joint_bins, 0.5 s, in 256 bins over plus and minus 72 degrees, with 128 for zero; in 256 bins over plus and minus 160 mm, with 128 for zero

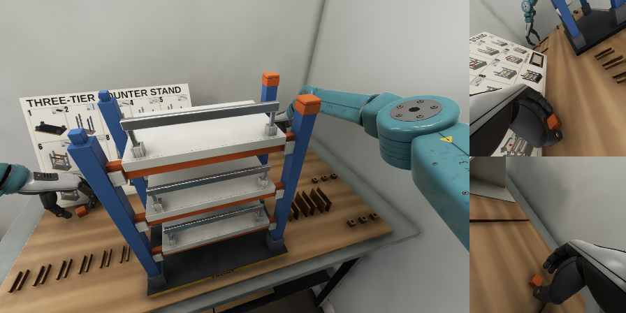R joints 107 30 -120 37 -50 43 155, 737 -333 877, 0 0 -100, 94 35 0, 38, tips 15 20 124, 21 73 125, 4 73 125. L joints 90 49 -82 69 112 -62 -53, 614 287 855, 0 0 -100, -44 90 0, 38, tips 15 -20 124, 22 -73 125, 4 -73 125. Torso joints 214. Base. Head -16 38. Camera 191 -24 1280, 76 -22 -61, -27 -96 0

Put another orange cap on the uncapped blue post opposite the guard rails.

128 128 128 128 128 128 128 102 128 128 128 128 128 128 128 128 128 127 128 128 127 128 128 127 53 128 119 128 128 136 128 128 137 128 128 128 128 128 128 128
